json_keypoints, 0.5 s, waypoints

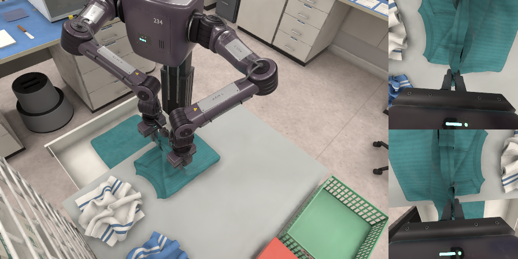R 370 123 929, -3 1 -100, 92 -40 -3, 6. L 443 291 927, -3 1 -100, -92 40 3, 7. Base. Camera 903 482 1816, -58 -19 -79, -40 91 7
{"right": {"points": [373.7, 122.1, 1048.8, 358.3, 128.6, 929.3, 381.8, 118.4, 928.4]}, "left": {"points": [446.3, 289.5, 1047.1, 430.4, 296.2, 927.5, 455.5, 285.2, 926.7]}, "base": [0.0, 0.0, 0.000]}

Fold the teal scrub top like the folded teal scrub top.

{"right": {"points": [425.0, 95.7, 1001.5, 393.5, 109.2, 885.6, 417.9, 98.6, 880.9]}, "left": {"points": [496.3, 263.1, 1000.6, 465.9, 276.5, 884.5, 489.5, 266.0, 880.1]}, "base": [0.0, 0.1, 0.000]}
